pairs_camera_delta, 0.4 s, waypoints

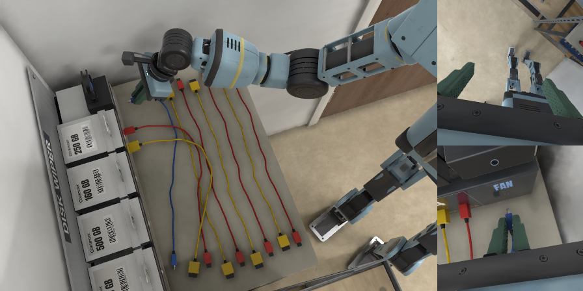R -209 -125 1094, -56 43 71, -29 -90 32, 10. L 473 299 576, 0 35 94, -66 -71 27, 110. Camera 1030, 0 -36 -93

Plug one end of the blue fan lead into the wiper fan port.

R: position x=-14 y=+9 z=+7 rotation rx=+0.0 ry=-0.6 rz=-1.7 grip=-10 | L: position x=-1 y=+0 z=+0 rotation rx=-0.2 ry=+0.2 rz=+0.0
